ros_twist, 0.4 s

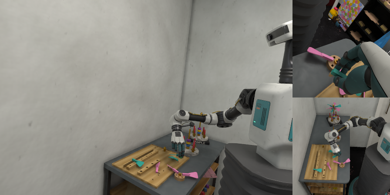R 300 -321 102, -11 10 -99, 1 99 10, 6, tips 15 36 124, 23 57 125, 6 57 125, -10 43 56, -22 42 51. Base. Camera 476 674 545, 6 -99 -12, -99 -7 9

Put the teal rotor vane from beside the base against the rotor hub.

twist: {linear: {x: 0.073, y: 0.165, z: -0.070}, angular: {x: 0.23, y: -0.19, z: 0.24}}
gripper: {position: 0.000}
thumb: {thumb_x: 0.000, thumb_y: 0.000, thumb_z: 0.000}
index: {index_x: 0.000, index_y: 0.000, index_z: 0.000}
middle: {middle_x: 0.000, middle_y: 0.000, middle_z: 0.000}
ring: {ring_x: 0.000, ring_y: 0.000, ring_z: 0.000}
little: {little_x: 0.000, little_y: 0.000, little_z: 0.000}
cmd_vel: {linear: {x: 0.000, y: 0.000}, angular: {z: 0.000}}
